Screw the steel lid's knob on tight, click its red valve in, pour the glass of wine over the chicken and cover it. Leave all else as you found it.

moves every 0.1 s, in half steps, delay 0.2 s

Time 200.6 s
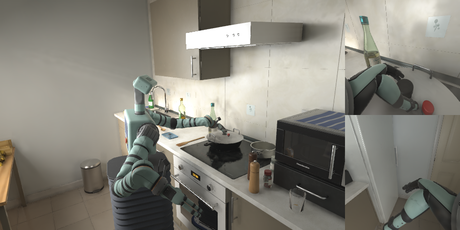C516 R510639427564569533546501411081t513490603i518588604m503590605e435651481 L594666687570571488484500401063t513499605i517424605m503424605e492648699

hold
L499494501
L496492501
L489482503
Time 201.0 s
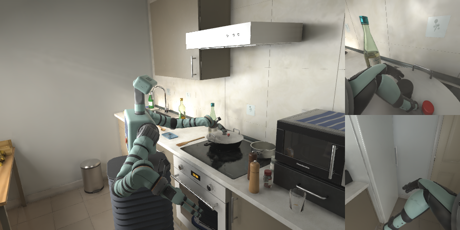C516 R510639427564569533546501411081t513490603i518588604m503590605e435651481 L594666687570571488484500401063t513499605i517423605m504424605e492648699

L480470506
L469456509
L460446509
L453438513e485492524
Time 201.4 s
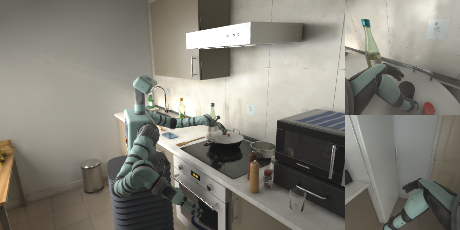C516 R510639427564569533546501411081t513490603i518588604m503590605e435651481 L591661688570570488484500401063t513498605i517423605m504424605e490648701

L448434519e483488528
L445434521
L445434524e484510510
L445436527e487514504
